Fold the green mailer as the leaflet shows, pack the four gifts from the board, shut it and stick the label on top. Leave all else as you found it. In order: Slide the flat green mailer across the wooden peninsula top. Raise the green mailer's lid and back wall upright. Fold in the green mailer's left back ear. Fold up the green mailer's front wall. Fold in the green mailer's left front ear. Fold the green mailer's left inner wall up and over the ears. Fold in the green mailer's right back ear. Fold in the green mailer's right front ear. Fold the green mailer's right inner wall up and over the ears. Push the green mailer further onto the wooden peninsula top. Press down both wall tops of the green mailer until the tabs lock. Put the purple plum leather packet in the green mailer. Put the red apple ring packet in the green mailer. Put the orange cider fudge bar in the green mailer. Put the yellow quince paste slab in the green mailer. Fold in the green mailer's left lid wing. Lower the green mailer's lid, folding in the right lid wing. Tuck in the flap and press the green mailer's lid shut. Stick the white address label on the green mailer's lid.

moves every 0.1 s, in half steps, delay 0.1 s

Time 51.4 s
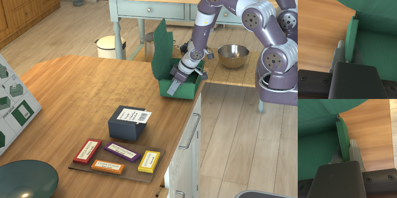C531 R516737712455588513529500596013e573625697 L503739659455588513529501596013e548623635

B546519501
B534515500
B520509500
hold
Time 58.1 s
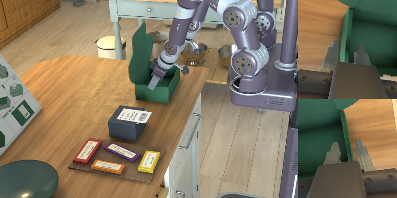C531 R504720707443580517529500596034e565614691 L489723653461588527535487593034e535612622

hold
hold
hold
hold
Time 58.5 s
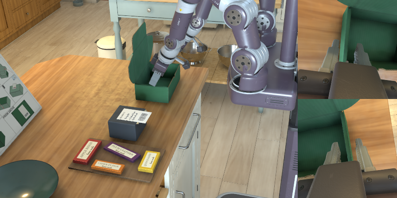C531 R504719707442580517529500596034e570611690 L490721653463589526535487593034e538608620

hold
R504498499
R502496506501496502500 L498500492497500497500
R503490512504490505500 L496498480493500492500
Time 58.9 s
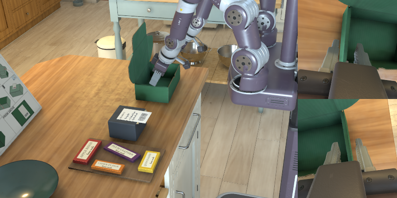C531 R505718707442579517529500596034e570611690 L490721653463589526535487593034e538608620

R505486517504486507500 L496496472490500488500
R507484517502484508500 L491494463486498489500
R507484517502484508500 L489494462486498488500
R507484517504484507500e498488521 L493494469490500486500e493496496
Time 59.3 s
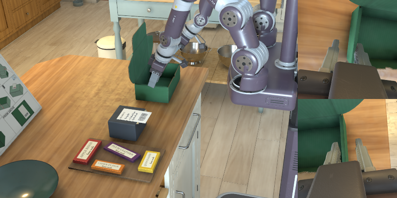C531 R505716710436576513519499598034e573610693 L488720647469593518533492594034e535606619

R507486517504484507500 L495496470492500486500
R507486517502482508503 L495494468490500486514
R506478534505470511500e497492547 L487494441482500476500e496500495
R506470557508450519503 L477490407476500461512
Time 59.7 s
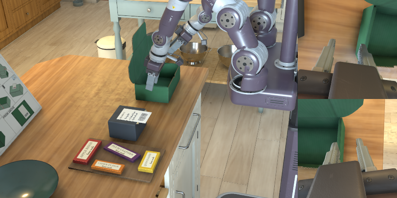C531 R507713714431572506506497600037e573608697 L487719641480597511533496594048e533605616

R501468566506434521500 L465492381479504464500
R495468562506426519503 L459498375488510481500
R492470557505426515500 L456502373494516493500
R490470551502426514503 L456500373498518499500
